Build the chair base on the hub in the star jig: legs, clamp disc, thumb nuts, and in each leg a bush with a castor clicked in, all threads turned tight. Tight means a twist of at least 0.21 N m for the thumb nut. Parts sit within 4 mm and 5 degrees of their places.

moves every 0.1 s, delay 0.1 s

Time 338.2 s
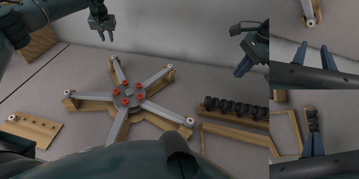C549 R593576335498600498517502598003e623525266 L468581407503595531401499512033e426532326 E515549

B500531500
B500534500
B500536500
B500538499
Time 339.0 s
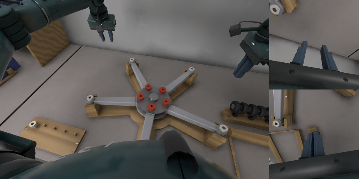C549 R593576335498600498517502598003e623525266 L468581407503595531401499512033e426532326 E515549

B500537500
B500536499
B500533499
B500531500
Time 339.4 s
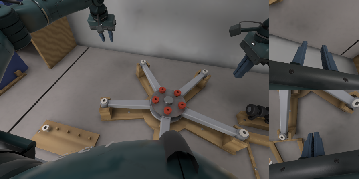C549 R593576335498600498517502598003e623525266 L468581407503595531401499512033e427532326 E515549

B500527500
B500524500
B500520500
B500516500
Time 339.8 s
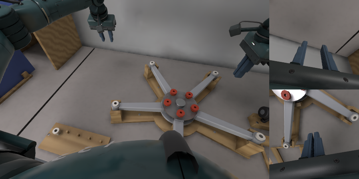C549 R593576335498600498517502598003e623525266 L468581407503595531401500512033e427532326 E515549

B500511500
hold
hold
hold
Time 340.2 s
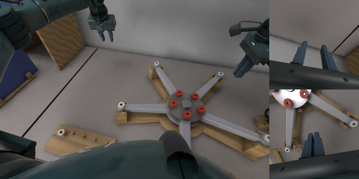C549 R594576335498600498517502598003e623525266 L468581407503595531401500512033e427532326 E515549

hold
hold
E499500
E485500
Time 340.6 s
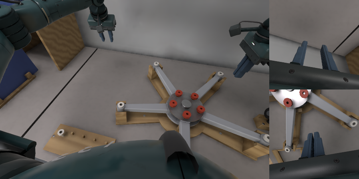C549 R593576335498600498517502598003e623525266 L468581407503595531401499512033e426532326 E515549

E462500
E442500
E440500
hold
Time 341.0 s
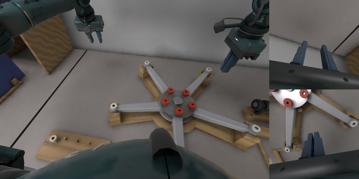C549 R581576345498600498506502600003e619525280 L449581402500595531400499501033e416532317 E508549

hold
hold
hold
hold
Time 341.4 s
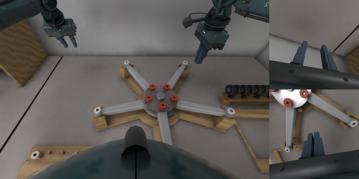C549 R565576354499600498492502600003e611525296 L425581392495595531401499487033e405532304 E500549

hold
hold
R520503499503509500540 L500488499
R540505499507518500540 L500474497499500500500
R556507498509525501540 L499461485496500500500
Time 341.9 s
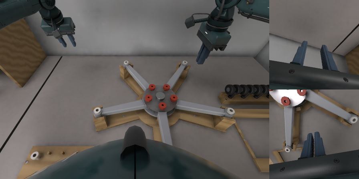C549 R570577354499600501500499600009e613525294 L425578392495595531401500487033e405531303 E500549

R559507498510527502540 L497460472492500499500
R562508497510528503500 L493471456488499498500
R562508497511528503500 L493485445485499498500e477490482
R562508498511528504500 L492495444484499498500e476494479
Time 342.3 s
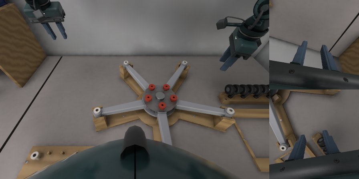C549 R594580353498599515538486592045e626529279 L423564378497598519401500486033e401525300 E500549

R562508498511528506500 L493500449485499498500
R562508498510528507500 L495506464489500498500
R563508498510527508500 L497510478493500499500
R563507498511527509500 L499508490
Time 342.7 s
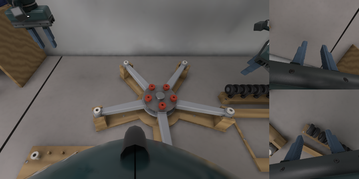C549 R620583353499595531572479566054e634533264 L421564361499600502401499486033e392524292 E500549

R562507498511526510500
R562507498511526511500
R562509498511526512500 L500501500
R560513498510524512500
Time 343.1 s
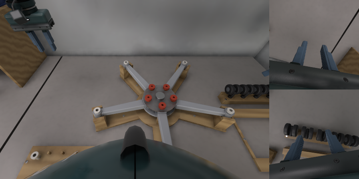C549 R646586352499589545594485531054e637536253 L421566359499600500401499485033e391525291 E500549

R557519498510522512500
R545531498508517510500
R531540498505512507500e499505509
R516539499503506504500e499504511
